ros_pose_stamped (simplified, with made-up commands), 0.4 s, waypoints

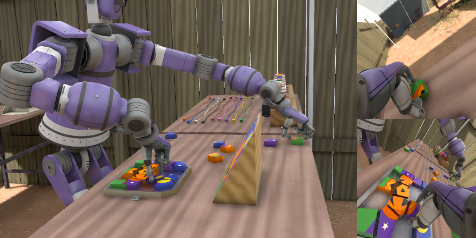R 391 -198 880, 0 0 -100, -7 100 0, 26, tips 15 19 125, 14 74 125, 7 45 63, -10 43 56. L 670 387 853, 0 0 -100, -98 -21 0, 29, tips 16 -16 107, 16 -78 108, 6 -43 74, -10 -40 66. Base. Camera 976 -1073 1252, -49 85 -20, 87 49 -6
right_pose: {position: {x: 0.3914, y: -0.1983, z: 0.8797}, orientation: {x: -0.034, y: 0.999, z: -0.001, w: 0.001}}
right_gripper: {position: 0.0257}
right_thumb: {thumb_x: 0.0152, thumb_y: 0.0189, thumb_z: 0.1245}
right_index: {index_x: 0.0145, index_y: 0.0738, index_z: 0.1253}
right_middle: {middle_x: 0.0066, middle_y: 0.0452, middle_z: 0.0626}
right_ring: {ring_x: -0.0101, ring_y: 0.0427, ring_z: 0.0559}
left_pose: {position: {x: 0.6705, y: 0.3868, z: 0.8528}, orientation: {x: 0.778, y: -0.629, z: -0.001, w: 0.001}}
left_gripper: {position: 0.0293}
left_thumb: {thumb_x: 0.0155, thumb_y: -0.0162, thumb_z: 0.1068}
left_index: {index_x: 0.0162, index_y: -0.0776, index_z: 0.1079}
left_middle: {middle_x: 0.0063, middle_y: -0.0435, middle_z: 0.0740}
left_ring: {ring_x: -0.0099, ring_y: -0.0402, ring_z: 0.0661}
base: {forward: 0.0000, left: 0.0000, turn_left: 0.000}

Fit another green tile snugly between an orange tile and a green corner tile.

right_pose: {position: {x: 0.3922, y: -0.1983, z: 0.8738}, orientation: {x: -0.033, y: 0.999, z: -0.001, w: 0.002}}
right_gripper: {position: 0.0237}
right_thumb: {thumb_x: 0.0152, thumb_y: 0.0178, thumb_z: 0.1245}
right_index: {index_x: 0.0145, index_y: 0.0749, index_z: 0.1253}
right_middle: {middle_x: 0.0067, middle_y: 0.0444, middle_z: 0.0632}
right_ring: {ring_x: -0.0101, ring_y: 0.0427, ring_z: 0.0558}
left_pose: {position: {x: 0.6705, y: 0.3868, z: 0.8511}, orientation: {x: 0.778, y: -0.629, z: -0.001, w: 0.000}}
left_gripper: {position: 0.0074}
left_thumb: {thumb_x: 0.0167, thumb_y: -0.0216, thumb_z: 0.1063}
left_index: {index_x: 0.0166, index_y: -0.0705, index_z: 0.1074}
left_middle: {middle_x: 0.0063, middle_y: -0.0435, middle_z: 0.0741}
left_ring: {ring_x: -0.0099, ring_y: -0.0402, ring_z: 0.0662}
